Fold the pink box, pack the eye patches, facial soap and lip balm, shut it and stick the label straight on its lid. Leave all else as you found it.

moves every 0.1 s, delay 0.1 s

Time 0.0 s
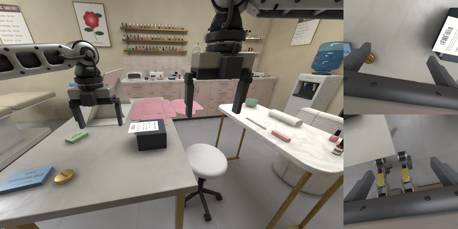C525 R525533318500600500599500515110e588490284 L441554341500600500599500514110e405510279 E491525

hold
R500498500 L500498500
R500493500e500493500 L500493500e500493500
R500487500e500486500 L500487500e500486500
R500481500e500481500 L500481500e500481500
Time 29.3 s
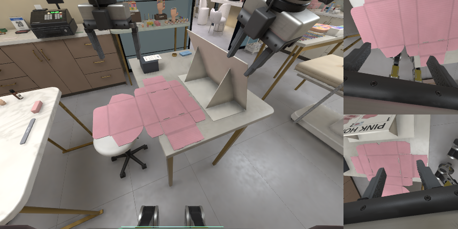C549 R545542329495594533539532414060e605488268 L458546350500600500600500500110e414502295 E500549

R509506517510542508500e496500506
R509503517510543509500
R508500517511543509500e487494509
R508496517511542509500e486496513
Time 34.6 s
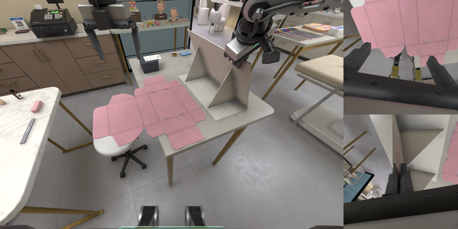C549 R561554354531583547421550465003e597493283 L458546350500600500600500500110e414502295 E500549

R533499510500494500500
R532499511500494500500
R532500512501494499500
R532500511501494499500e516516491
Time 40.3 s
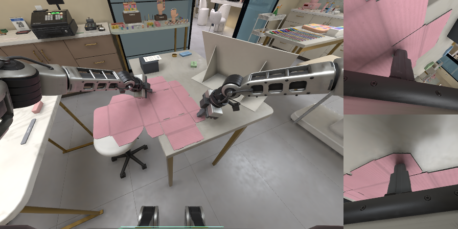C549 R532611345469592523501525403000e601527294 L469610391531571563500434575000e417538303 E500549

R497505485496501500500 L510505500500500500500
R493505471493501500500 L519505500
R489507463493500500500 L525506499500500500500
R488507463 L527507497
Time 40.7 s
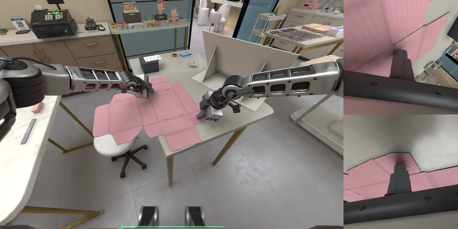C549 R531611339469593520500521402000e602527293 L472610392530570564500433574000e419539304 E500549

R486507464 L528507495
R485507465e495500503 L529507494
R483507467 L530507493
R482506470498499500500 L527507492
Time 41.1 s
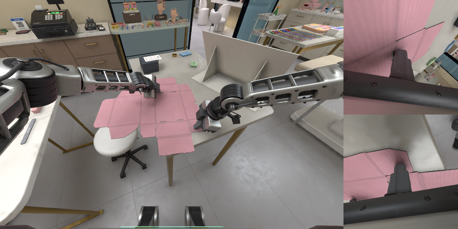C549 R525611325469593519500519402000e602525293 L482609391530570565500432573000e424540306 E500549

R484507473 L525507492
R487506478 L522507492
R491506486 L515507493
hold
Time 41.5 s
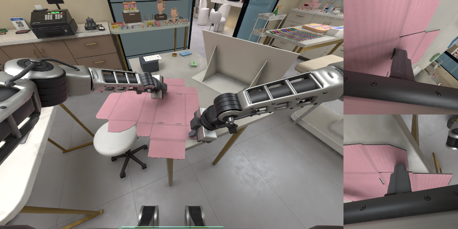C549 R519610315469593518501519402000e599526295 L491609389529570565500432573000e429541307 E500549

hold
hold
R499502499 L502503498
R500498501 L501500500
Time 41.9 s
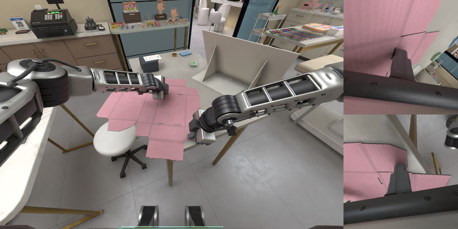C549 R518610314469594518501519402000e599526295 L492609389530570565500432573000e429541307 E500549

R501488507500500500500 L501494500e501491501
R502479517503500500500 L501488499
R505483533507500501500e501489497 L497486496
R507493548510500501500e498496500 L491488495498500500500
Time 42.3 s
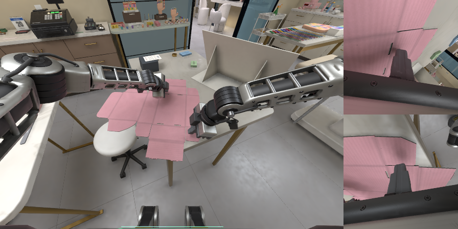C549 R519605319469593520501521402000e599523294 L492606388531571564500433574000e429538307 E500549

R508498555511500500500 L484491495497500500500
R509499556512500500500 L479497493497500500500
R509498556512500500500 L476499493497500500500
R509498555512500500500e491505507 L476499493497500500500
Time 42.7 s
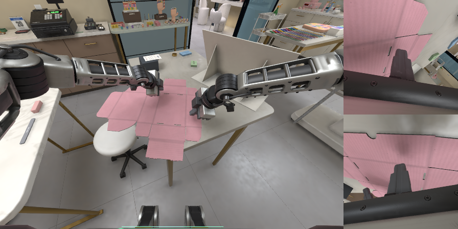C549 R523603343469588535501537407000e598523295 L485603385530573561500436577000e422534305 E500549

R508499555511500500500e489505508 L476499494497500500500
R508499555511500500500e487507509 L477500494496500500500
R508498556512500500500e486509509 L478502494496501500500
R509499556512501500500e484513510 L480503494497500500500
